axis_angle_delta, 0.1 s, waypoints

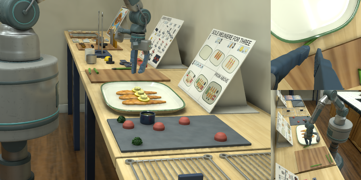R 544 205 61, -4 4 -100, -75 65 6, 19. Base. Camera 9 -1530 430, 29 93 -25, 96 -29 3

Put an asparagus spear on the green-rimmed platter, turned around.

position: 0.7 -0.4 0.0; rotation: 0.03 0.07 1.00 17.5; gripper: 2.0
base: 0.0 0.0 0.0
